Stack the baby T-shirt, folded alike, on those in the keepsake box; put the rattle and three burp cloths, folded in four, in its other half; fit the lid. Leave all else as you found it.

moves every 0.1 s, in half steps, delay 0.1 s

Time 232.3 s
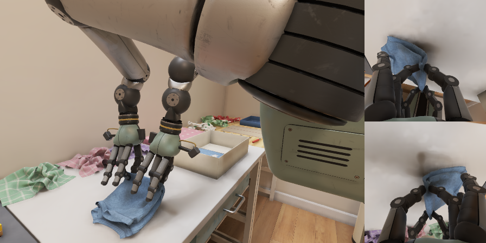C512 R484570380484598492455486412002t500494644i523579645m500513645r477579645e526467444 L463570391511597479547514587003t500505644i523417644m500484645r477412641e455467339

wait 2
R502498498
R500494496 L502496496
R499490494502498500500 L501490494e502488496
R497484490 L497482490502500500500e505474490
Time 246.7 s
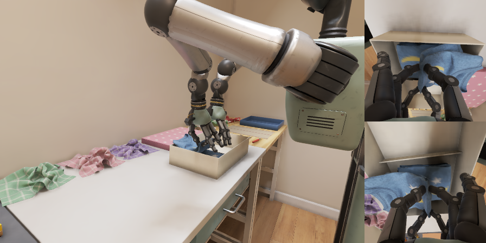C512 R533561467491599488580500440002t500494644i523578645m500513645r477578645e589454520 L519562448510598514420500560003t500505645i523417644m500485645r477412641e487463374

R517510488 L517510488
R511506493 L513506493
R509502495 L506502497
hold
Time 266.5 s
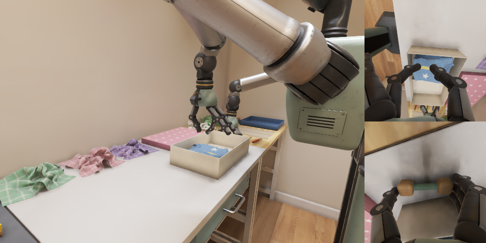C512 R569582534494599492569498428110t500435645i523561647m500563647r477561647e641482542 L519543430505600507417501556018t500518645i523398629m500483647r477398629e492450357

Rt500501500i500495500m500496500r500495500
Rt500499500i500499500m500501500r500495500
Ri500501500r500495500
Rr500495500
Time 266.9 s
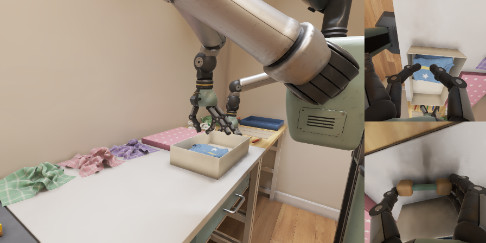C512 R569582534494599492569498428109t500434645i523557646m500561647r477555647e641482542 L519543430505600507417501556018t500518645i523398629m500483647r477398629e492450357

Rr500495500
Rr500495500
Rr500495500
Rr500495500
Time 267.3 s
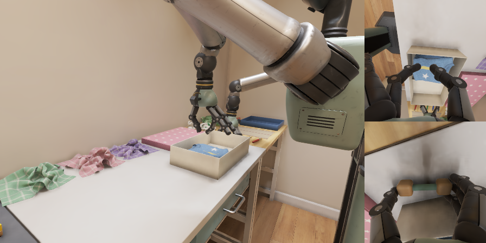C512 R569582534494599492569498428111t500434645i523558646m500562647r477549646e641482542 L519543430505600507417501556018t500518645i523398629m500483647r477398629e492450357

Rr500495500
Rr500495500
Rr500495500
Rr500495500
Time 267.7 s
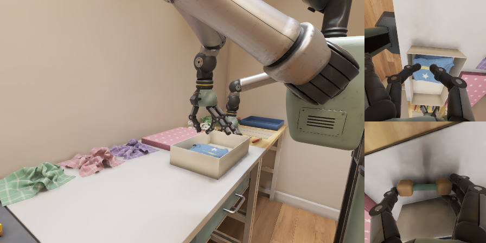C512 R569582534494599492569498428111t500434645i523558646m500562647r477543646e641482542 L519543430505600507417501556018t500518645i523398629m500483647r477398629e492450357

Rr500495500
Rr500495500
Rr500495500
Rr500495500
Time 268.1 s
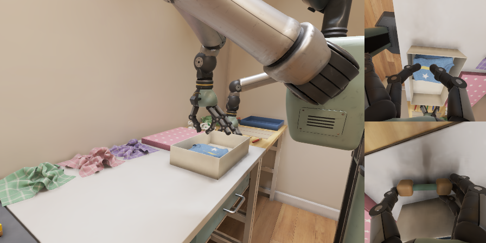C512 R569582534494599492569498428111t500434645i523558646m500562647r477537646e641482542 L519543430505600507417501556018t500518645i523398629m500483647r477398629e492450357

Rr500495500
Rr500495500
Rr500495500
Rr500495500
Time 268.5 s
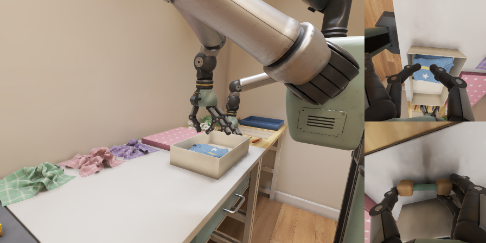C512 R569582534494599492569498428111t500434645i523558646m500562647r477532647e641482542 L519543430505600507417501556018t500518645i523398629m500483647r477398629e492450357

Rr500495500
Rr500495500
Rr500495500
Rr500495500
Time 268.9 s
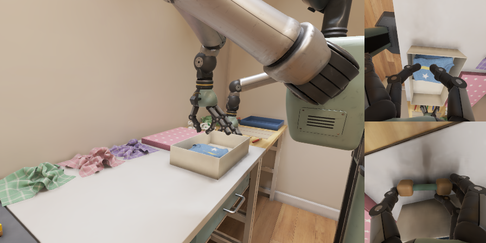C512 R569582534494599492569498428111t500434645i523558646m500562647r477526647e641482542 L519543430505600507417501556018t500518645i523398629m500483647r477398629e492450357

Rr500495500
Rr500495500
Rr500495500
Rr500495500
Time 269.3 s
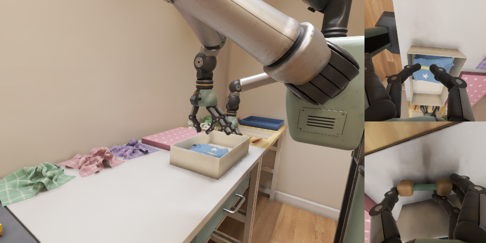C512 R569582534494599492569498428111t500433645i523558646m500562647r477520647e641482542 L519543430505600507417501556018t500518645i523398629m500483647r477398629e492450357

Rr500495500
Rr500495500
Rr500495500
Rr500495500
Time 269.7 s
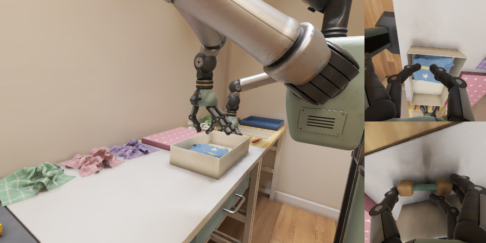C512 R569582534494599492569498428111t500433645i523558646m500562647r477514647e641482542 L519543430505600507417501556018t500518645i523398629m500483647r477398629e492450357

Rr500495500
Rr500495500
Rr500495500
Rt500510500i500498500m500499500r500499499
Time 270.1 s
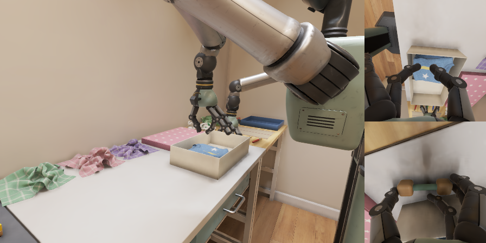C512 R569582534494599492569498428111t500433645i523558646m500562647r477509647e641482542 L519543430505600507417501556018t500518645i523398629m500483647r477398629e492450357

Rt500516501i500496501m500496501r500499499
Rt500519500i500494501m500493501r500498498
Ri500493501m500488502r500497498
Rt500514500i500493500m500482502r500495499
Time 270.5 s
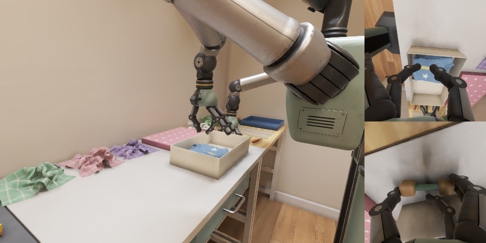C512 R569582534494599492569498428106t500442645i523555647m500566646r477506646e641482542 L519543430505600507417501556018t500518645i523398629m500483647r477398629e492450357

Ri500496500
Rt500513501i500499500m500484503
R500496498m500485503
hold
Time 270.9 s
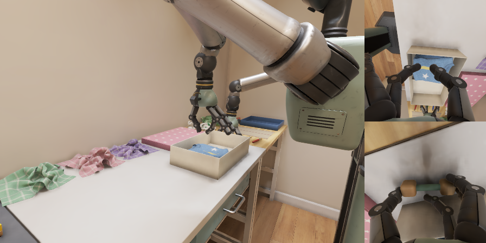C512 R569582534494599492569498428105t500444645i523551647m500567645r477501645e641482542 L519543430505600507417501556018t500518645i523398629m500483647r477398629e492450357

Rm500483503
R502498498
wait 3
R500488498
R500478498
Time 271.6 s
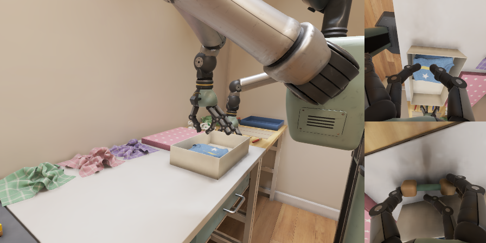C512 R569582535494599492569498428105t500445645i523551647m500568645r477501645e641482542 L519543430505600507417501556018t500518645i523398629m500483647r477398629e492450357

R502466498
R502454498
R500440498500504500500
R498434498500508500500
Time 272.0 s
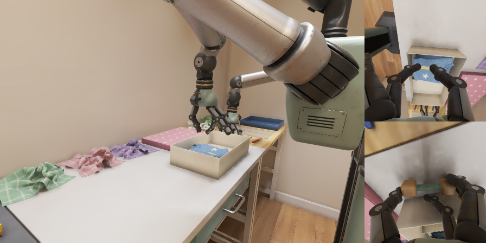C512 R569575535494599492569498428105t500445645i523551647m500568645r477501645e643480542 L519543430505600507417501556018t500518645i523398629m500483647r477398629e492450357

R493430491500514500500
R487430487500518498500
R483444484500522498500e484470496
R484464482500524500500e484470494
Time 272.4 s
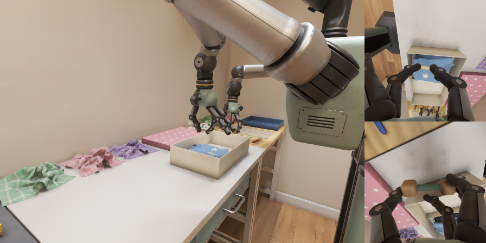C512 R567559533493599492560498420105t500445645i523551647m500568645r477501645e643474540 L519543430505600507417501556018t500518645i523398629m500483647r477398629e492450357

R482480482500528500500e482474496
R482490482500530500500e480482498
R480492480500530500500e476486498
R480494480500528500500
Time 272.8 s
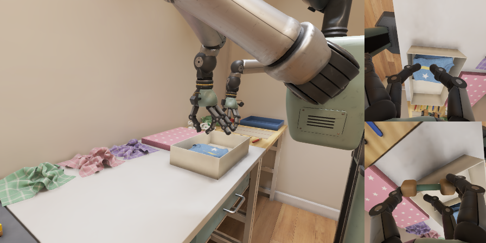C512 R563555530492599494544498410105t500445645i523551647m500568645r477501645e641470540 L519542430505600507417501556018t500518645i523398629m500483647r477398629e492450357

R478494478500528500500
R476494478502530500500i500501500m500481503
R476494478502530500500
R476496478500530500500
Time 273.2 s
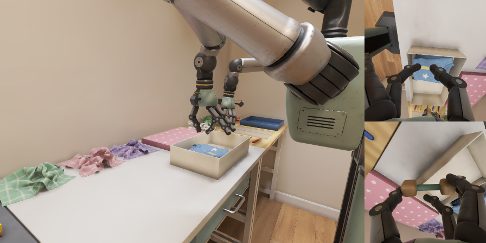C512 R558554526491600496522498403105t500445645i523551647m500568645r477501645e635468539 L519543430505600507417501556018t500518645i523398629m500483647r477398629e492450357

R476496476500530500500
R474496475502530500500
R476496478502528500500e463486492
R476496478500528502500e465478489
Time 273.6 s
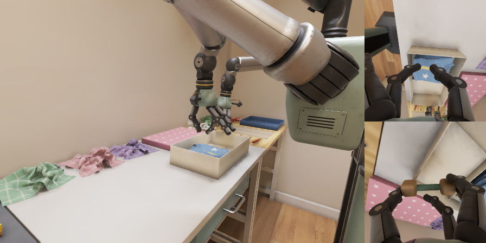C512 R552554521491600499496499400105t500445645i523551647m500568645r477501645e626466538 L519543430505600507417501556018t500518645i523398629m500483647r477398629e492450357

R476496478500530502500e463474486
R476498478500530500500
R478504478502530500500
R478510478502528502500
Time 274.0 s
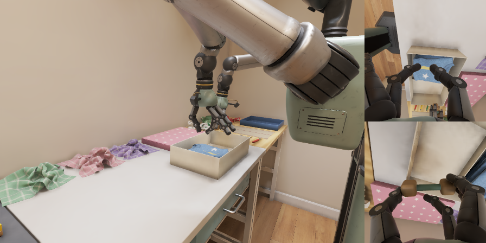C512 R546554517491600501476499403105t500445645i523551647m500568645r477501645e621462537 L519543430505600507417501556018t500518645i523398629m500483647r477398629e492450357

R476516478500528502500
R476518478500528502500
R480520480500526500500
R483518484500522500500
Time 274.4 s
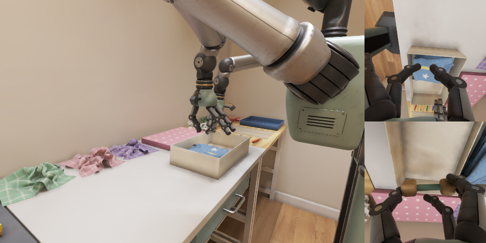C512 R541557512491599504455499410105t500445645i523551647m500568645r477501645e612464535 L519543430505600507417501556018t500518645i523398629m500483647r477398629e492450357

R489514487500516502500
R493510489502510502500
R499504494502506500500
R500500498500502500500
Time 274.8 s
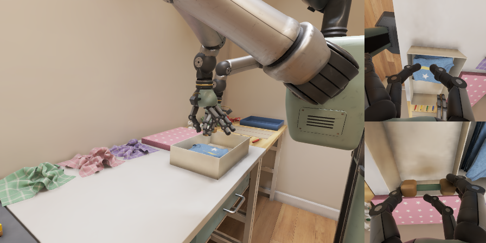C512 R538561509491599506444500417105t500445645i523551647m500568645r477501645e607465534 L519543430505600507417501556018t500518645i523398629m500483647r477398629e492450357

hold
hold
hold
hold
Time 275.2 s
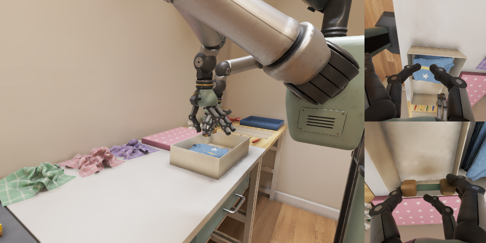C512 R538561509491599506443500418105t500445645i523551647m500568645r477501645e607465534 L519543430505600507417501556018t500518645i523398629m500483647r477398629e492450357

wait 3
R502502500
R502508500e496498498
R502514498
R502520498
R502526498
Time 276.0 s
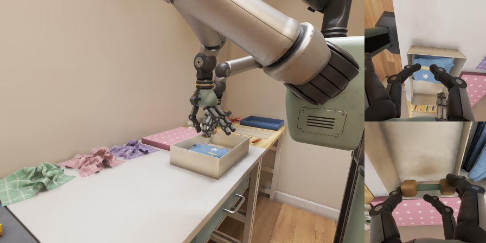C512 R538563509491599506443500418105t500445645i523551647m500568645r477501645e606465534 L519543430505600507417501556018t500518645i523398629m500483647r477398629e492450357

R500530500
R500532500
R502532500
R502530498
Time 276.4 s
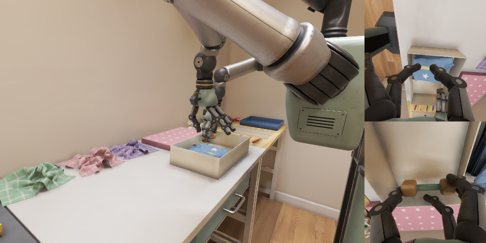C512 R537571510491599506443500418105t500445645i523551647m500568645r477501645e604470535 L519543430505600507417501556018t500518645i523398629m500483647r477398629e492450357

R502530500
R502526500
R500522500
R500516498
